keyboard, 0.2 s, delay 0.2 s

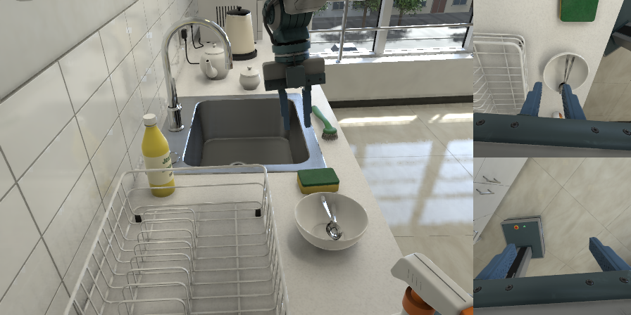R 701 210 1255, 0 100 0, 71 0 70, 110. L 106 334 635, 10 98 -19, 100 -10 0, 30. Camera 1487, -2 55 84, 100 4 0

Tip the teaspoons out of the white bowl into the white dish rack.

L> d4 f24 w1 k2 e7 l2
